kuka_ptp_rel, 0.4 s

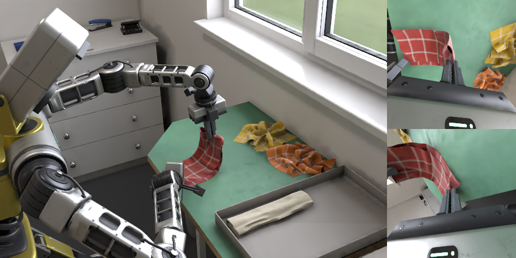R joints 51 44 -73 119 -138 41 114, 447 -11 23, 48 67 -57, -33 -46 -82, 3. L joints 97 7 -93 50 92 -88 -47, 591 52 113, 11 0 -99, 99 -1 11, 4. Torso joints 298. Base. Camera 20 -1078 875, 35 79 -50, 90 -44 -5

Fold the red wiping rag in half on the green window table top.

R: PTP_REL {A1 0.59, A2 -0.77, A3 0.34, A4 -0.35, A5 0.54, A6 0.64, A7 -0.10}
R: GRIP(24.9)
L: GRIP(5.8)
